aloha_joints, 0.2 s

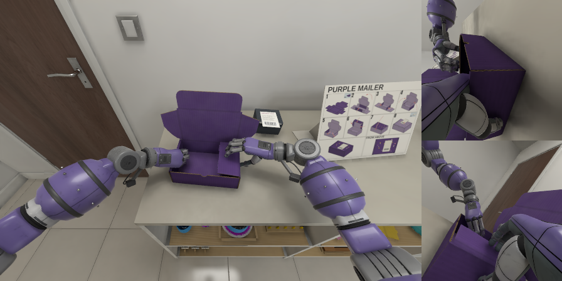R joints 43 28 -15 89 98 -64 -71, 505 -89 75, 19 57 -80, 24 76 60, 54, tips 15 12 124, 21 82 125, 4 80 125, -12 79 122. L joints 52 46 -46 100 71 -34 -87, 548 130 32, 74 -7 -67, 12 99 3, 6, tips 21 -38 123, 20 -58 124, 4 -59 124, -12 -57 121. Torso joints 438. Base. Head 0 46. Camera 164 0 523, 70 0 -72, 0 -100 0
[0.912, 0.807, -0.802, 1.744, 1.238, -0.590, -1.525, 0.06, 0.021, -0.038, 0.123, 0.020, -0.058, 0.124, 0.004, -0.059, 0.124, -0.012, -0.057, 0.121, 0.746, 0.491, -0.257, 1.557, 1.709, -1.122, -1.237, 0.56, 0.015, 0.012, 0.124, 0.021, 0.082, 0.125, 0.004, 0.080, 0.125, -0.012, 0.079, 0.122, 0.438, 0.000, 0.000, 0.000, -0.001, 0.799]

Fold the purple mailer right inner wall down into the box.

[0.912, 0.804, -0.803, 1.744, 1.238, -0.588, -1.525, 0.00, 0.021, -0.047, 0.120, 0.020, -0.055, 0.123, 0.004, -0.059, 0.124, -0.012, -0.056, 0.121, 0.850, 0.522, -0.354, 1.533, 1.610, -1.183, -1.150, 0.54, 0.015, 0.012, 0.124, 0.021, 0.077, 0.125, 0.004, 0.081, 0.125, -0.012, 0.075, 0.122, 0.438, 0.000, 0.000, 0.000, -0.002, 0.799]
